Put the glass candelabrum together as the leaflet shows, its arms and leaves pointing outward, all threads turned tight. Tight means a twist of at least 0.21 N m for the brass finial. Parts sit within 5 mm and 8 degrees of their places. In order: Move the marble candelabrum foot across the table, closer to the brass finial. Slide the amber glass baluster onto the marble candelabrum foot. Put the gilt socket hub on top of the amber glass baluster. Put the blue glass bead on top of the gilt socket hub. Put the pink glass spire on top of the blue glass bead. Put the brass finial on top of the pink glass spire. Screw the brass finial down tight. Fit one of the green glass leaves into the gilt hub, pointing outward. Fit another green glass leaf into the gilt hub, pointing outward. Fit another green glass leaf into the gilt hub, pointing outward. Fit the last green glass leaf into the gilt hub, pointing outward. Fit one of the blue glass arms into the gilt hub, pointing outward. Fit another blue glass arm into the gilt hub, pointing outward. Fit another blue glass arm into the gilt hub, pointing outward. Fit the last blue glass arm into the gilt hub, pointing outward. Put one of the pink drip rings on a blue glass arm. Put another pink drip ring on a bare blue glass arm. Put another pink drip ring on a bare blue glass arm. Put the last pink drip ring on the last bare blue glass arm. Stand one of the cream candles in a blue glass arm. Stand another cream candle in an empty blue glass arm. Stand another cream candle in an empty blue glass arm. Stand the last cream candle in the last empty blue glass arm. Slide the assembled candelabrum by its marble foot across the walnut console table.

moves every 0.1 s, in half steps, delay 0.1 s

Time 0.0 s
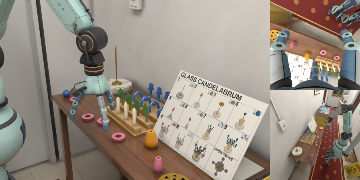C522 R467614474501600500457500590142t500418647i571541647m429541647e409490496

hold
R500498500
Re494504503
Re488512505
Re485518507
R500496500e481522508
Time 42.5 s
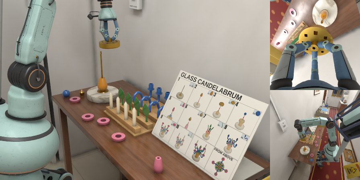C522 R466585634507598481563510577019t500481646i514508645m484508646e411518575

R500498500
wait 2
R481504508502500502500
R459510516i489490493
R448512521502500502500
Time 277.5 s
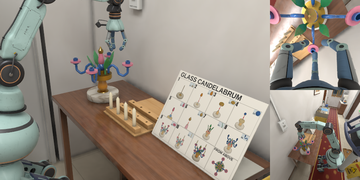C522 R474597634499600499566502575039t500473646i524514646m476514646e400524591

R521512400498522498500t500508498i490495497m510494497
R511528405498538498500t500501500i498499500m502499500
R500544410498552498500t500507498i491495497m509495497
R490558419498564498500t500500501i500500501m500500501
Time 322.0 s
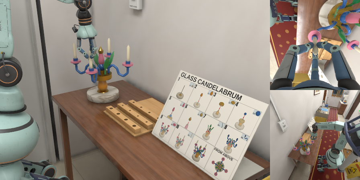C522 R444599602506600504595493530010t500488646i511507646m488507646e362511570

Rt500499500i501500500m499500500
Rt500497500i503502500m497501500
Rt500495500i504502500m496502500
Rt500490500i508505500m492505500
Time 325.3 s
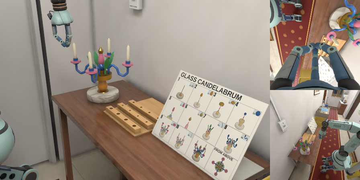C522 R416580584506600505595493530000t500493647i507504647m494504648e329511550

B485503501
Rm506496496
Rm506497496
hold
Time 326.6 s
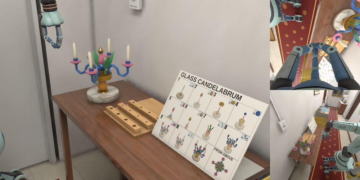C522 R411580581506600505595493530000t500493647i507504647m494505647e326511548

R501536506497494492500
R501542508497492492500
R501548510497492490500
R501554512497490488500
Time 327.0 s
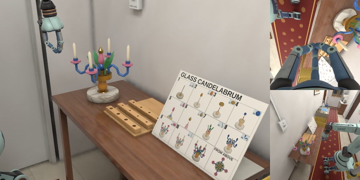C522 R411587583511599503593489535000t500493647i507504647m494505647e326510547

R503560512497490488500
R505562512497488488500t500503498
R505566514497486486500m505497497
R505568516499486486500
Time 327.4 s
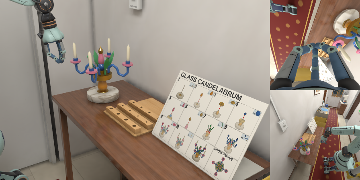C522 R413602586520598501588481543000t500493647i507504647m494505647e328510547

R508570517501486486500
R512572517501484488500t500504498
R514574519501484488500
R514574521503484488500
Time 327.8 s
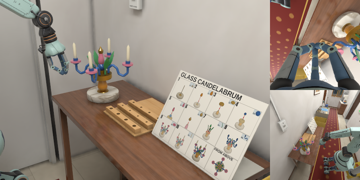C522 R415617589529596504581473553000t500493647i507504647m494504647e335511550

R516572521505484487500
R518570522507484487500
R518568524507486489500
R520564524509486491500
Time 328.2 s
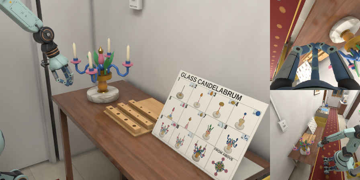C522 R418631594536593510572466560000t500493647i507504647m494504647e343513555

R522558524511486491500
R522556524513488491500
R523552526515488491500
R524546526515488491500
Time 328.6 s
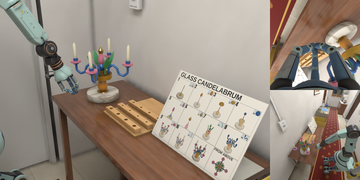C522 R424646601541589522563456564000t500493647i507504647m494504647e358518564

R524540526517490492500
R524536526518492494500
R523532526518492494500
R522528524517492492500
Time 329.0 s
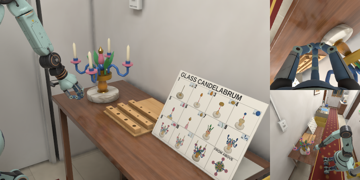C522 R428654606543584534556446563000t500493647i507504647m494504647e366523568

R520522522517492492500
R520518520516494495500
R516514517514496497500
R513510515512496497500
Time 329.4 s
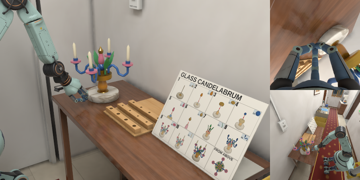C522 R433659612544576547550436558000t500493647i507504647m494504647e377530572

R509506509508496497500
R504504504504498498500
hold
R500500502
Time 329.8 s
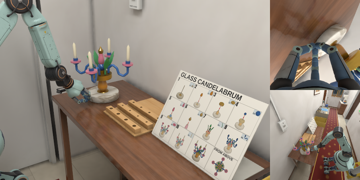C522 R435660614544573552548432556000t500493647i507504647m494504647e379532572

hold
R500500500
hold
hold
R507506507
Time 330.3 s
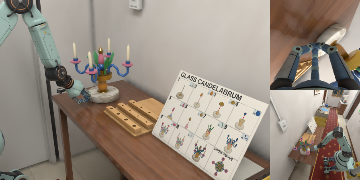C522 R435660614544573552547432556000t500493647i507504647m494504647e379532572

R513512515
R516512517
R511508515
R509502511
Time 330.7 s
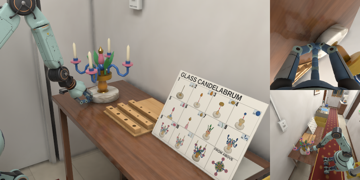C522 R438662617544573552547432556000t500493647i507504647m494504647e381535574

R509502509
R509500511t500503498
R511502513i495499498
R516502517
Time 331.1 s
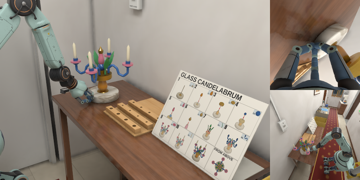C522 R438662618544573551548432556000t500491647i507501646m493501646e381535575

R518504520m505501498
R520504524i495503499
R523506528
R527506532t500507497i496506501
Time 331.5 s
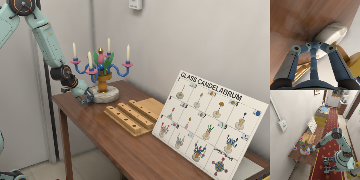C522 R439661620544574551548433556003t500488648i507496643m493496644e381535575

R529508535i496507501
R534510539t500508496i496509502m505508501
R534508539
R530508537i496510501
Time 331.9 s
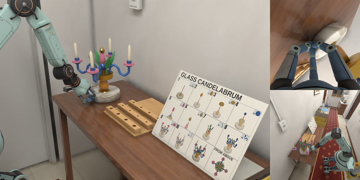C522 R443662624544574551548433556004t500487648i507495643m493496643e382537577

R523506530i497509501
R525506530t500507496m504508501
R527504532
R523504528i497510502
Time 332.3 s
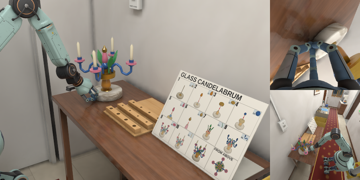C522 R444662626544574551548433556005t500486648i507494642m493494642e382538578

hold
Rm504510502
Rt500507497
Ri498511503m503510502
hold
Rm503511502
Ri498512503
Rt500506497
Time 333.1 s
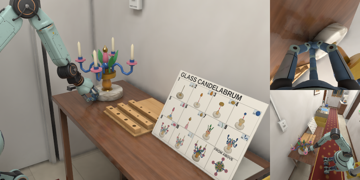C522 R445662627544574551548433556005t500486647i507494641m493495642e383538578

hold
hold
hold
Rm503511502
hold
Ri499512503
hold
hold
Ri499513503
Rm502512502
Rt500505498m502512503
R516502519
hold
hold
Rm502512503
hold
Rt500504498
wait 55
R521502526
R527502534
R532502539t500505498
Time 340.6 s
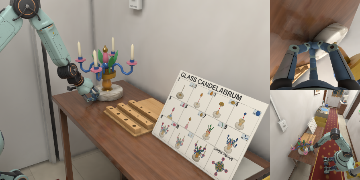C522 R445662627544574551548433556006t500486647i507494640m493494641e383539579

R532502541
R530502537
R523500530
R523500530
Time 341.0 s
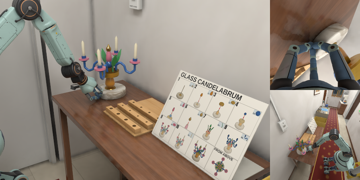C522 R449662632544574551548433556004t500487647i507496641m493496641e384541580

R525500534
R527500534
R525500534
R525500532
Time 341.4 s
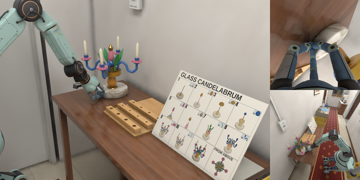C522 R452662636544574551548433556004t500487647i507496641m493496641e385542582

R525500532
R525500532
R523500532
R518500524
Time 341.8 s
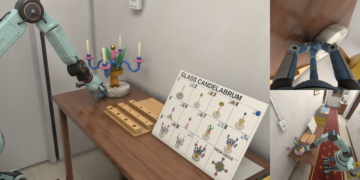C522 R454662639544574551548433556004t500487647i507496641m493496641e386544583

hold
hold
hold
hold
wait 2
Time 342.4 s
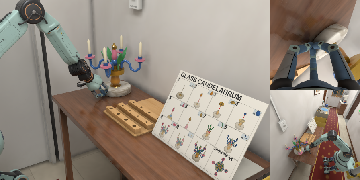C522 R455662641544574551548433556003t500487647i507496641m493496641e386544584

R500498502
R491496489
R482492478
R475490470
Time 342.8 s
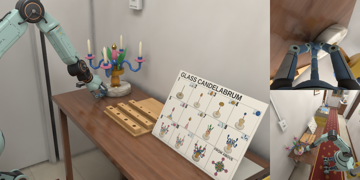C522 R453662638544573552548432556002t500490645i507505644m494506645e385542582

R471488465t500493502i506506502m494506502
R468488461t500478503i520513503m480513503
R464482453t500470502i527516502m472516502
R459476446t500476500i523512501m476512500
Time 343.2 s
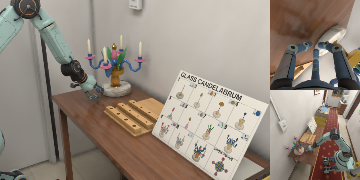C522 R446659630545573552547432556039t500472648i522516647m479516647e381537578

R454472442t500488499i513506500m486506499
R455472444t500497499i505501499m495501499
R455472444i501499500m499499500
R457474446t500501500
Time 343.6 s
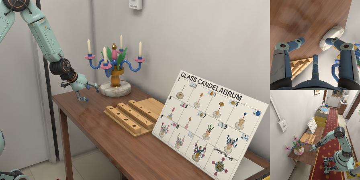C522 R437652617545573552547432556065t500460647i535522646m465522646e374528571

R464478453t500501500i499499500m501499500
R473484466i499499500m501499500
R484492483i499499500m501499500
R495498494i499499500m501499500
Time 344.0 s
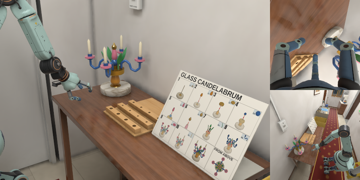C522 R431649609545573552547432556063t500461647i534521647m466521647e368524566

Rt500501500i499499500m501499500
Ri499499500m501498500
hold
hold
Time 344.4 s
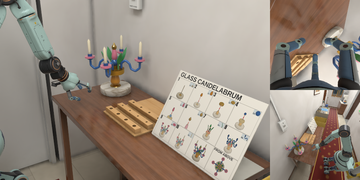C522 R431649609544573552547432556061t500462647i533520647m467519647e368524566

Ri500499500
hold
hold
hold
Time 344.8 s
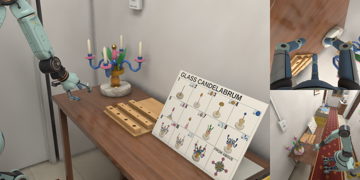C522 R431649609544573552547432556060t500462647i533519647m467519647e368524566

hold
hold
hold
hold
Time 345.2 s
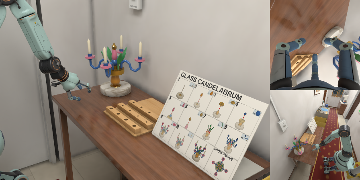C522 R431649609544573552547432556060t500462647i533519647m467519647e368524566

done
